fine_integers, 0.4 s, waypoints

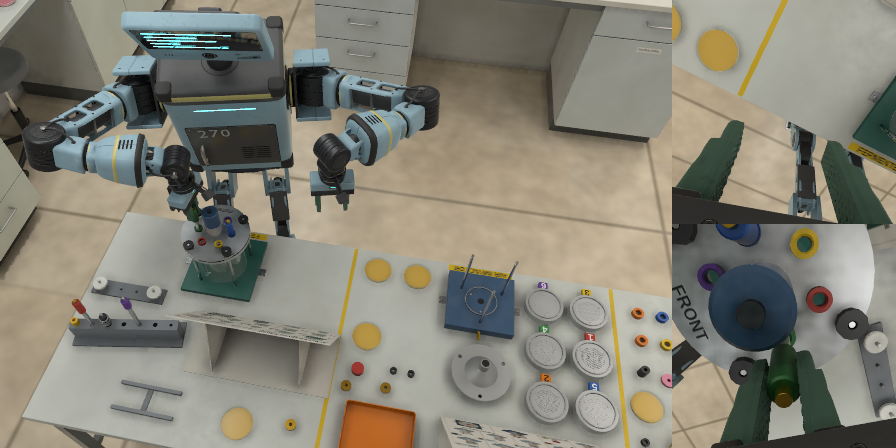R 335 -109 271, 0 0 -100, 94 -34 0, 20. L 388 280 339, 0 0 -100, 1 -100 0, 60. Base. Camera 1319 226 1539, -59 4 -81, 7 100 0
33497,-10922,27134,-25701,-18017,-67,1978,38762,27957,33935,31366,106,27,6012,0,0,0

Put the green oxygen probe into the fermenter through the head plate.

33445,-10974,23273,-25713,-18016,-52,0,38754,27950,33902,31367,106,15,6012,7,20,-3
